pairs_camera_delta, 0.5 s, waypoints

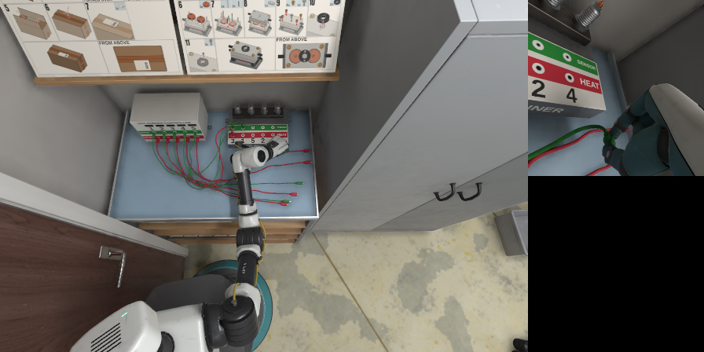R 67 -103 1228, 30 30 91, 54 -83 10, 0, tips 15 37 123, 16 58 124, 7 45 63, -10 41 57, -22 42 51. Base. Camera 2094, -1 -34 -94

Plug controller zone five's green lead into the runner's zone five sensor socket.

position x=-73 y=-92 z=+12 rotation rx=+16.0 ry=-18.5 rz=+13.1 thumb thumb_x=+3 thumb_y=+25 thumb_z=-11 index index_x=+5 index_y=-25 index_z=-12 middle middle_x=+0 middle_y=+0 middle_z=+0 ring ring_x=+0 ring_y=+2 ring_z=-1 little little_x=+0 little_y=+0 little_z=+0 | base forward=+0 left=+0 turn_left=+0.0
